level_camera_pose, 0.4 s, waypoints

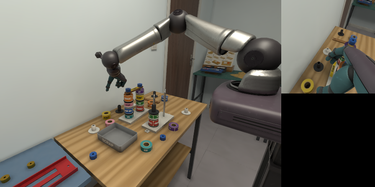R -161 256 792, -40 88 26, 56 0 83, 68, tips 15 5 125, 24 88 125, 7 88 125, -10 40 66, -21 39 59. Base. Camera 1283, 0 35 94, 100 0 0
R460564448460588526556500583068t500500500i500500500m500500500r500500500l500500500 B500500500

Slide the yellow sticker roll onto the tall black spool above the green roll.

R447605453466587536573500568068
